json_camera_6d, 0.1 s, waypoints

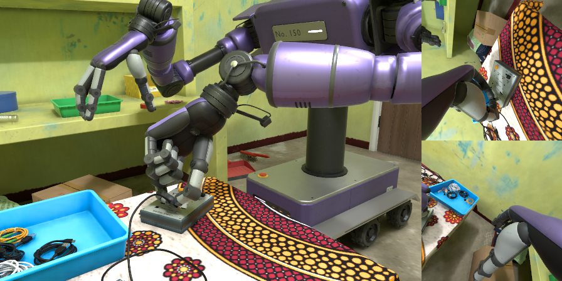R -279 -97 1029, 2 96 26, -83 17 -53, 168, tips 26 -18 216, 37 182 218, 7 183 219, -22 184 213, -49 181 180. L -87 143 749, -17 90 -41, 79 -12 -60, 0, tips 29 -64 196, 32 -98 198, 12 -79 110, -18 -75 98, -39 -73 89. Camera 393, -2 -96 -26
{"right": {"position": [-0.279, -0.097, 1.029], "rotation": [0.552, 0.206, -0.808, -0.833, 0.165, -0.528], "gripper": 0.168, "thumb": [0.026, -0.018, 0.216], "index": [0.037, 0.182, 0.218], "middle": [0.007, 0.183, 0.219], "ring": [-0.022, 0.184, 0.213], "little": [-0.049, 0.181, 0.180]}, "left": {"position": [-0.087, 0.143, 0.749], "rotation": [0.586, 0.428, 0.688, 0.792, -0.125, -0.598], "gripper": 0.000, "thumb": [0.029, -0.064, 0.196], "index": [0.032, -0.098, 0.198], "middle": [0.012, -0.079, 0.110], "ring": [-0.018, -0.075, 0.098], "little": [-0.039, -0.073, 0.089]}}

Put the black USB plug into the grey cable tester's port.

{"right": {"position": [-0.279, -0.098, 1.029], "rotation": [0.552, 0.207, -0.807, -0.833, 0.164, -0.528], "gripper": 0.168, "thumb": [0.026, -0.018, 0.216], "index": [0.037, 0.182, 0.218], "middle": [0.007, 0.183, 0.219], "ring": [-0.022, 0.184, 0.213], "little": [-0.049, 0.181, 0.180]}, "left": {"position": [-0.087, 0.151, 0.750], "rotation": [0.570, 0.448, 0.688, 0.799, -0.107, -0.592], "gripper": 0.000, "thumb": [0.030, -0.073, 0.192], "index": [0.032, -0.089, 0.194], "middle": [0.012, -0.079, 0.110], "ring": [-0.018, -0.075, 0.098], "little": [-0.038, -0.073, 0.090]}}
